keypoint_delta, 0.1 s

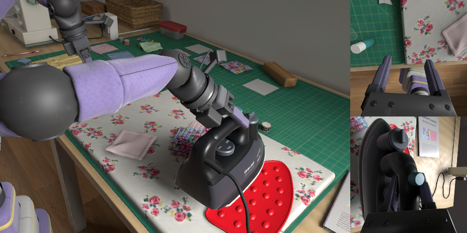R 132 313 458, 73 68 12, 65 -61 -46, 30. L -229 335 755, 22 97 13, 50 0 -86, 54. Camera 530, 3 55 84, 100 -5 0

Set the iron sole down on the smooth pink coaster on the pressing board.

R455497526519481488480518515 L500500500500500501500500501
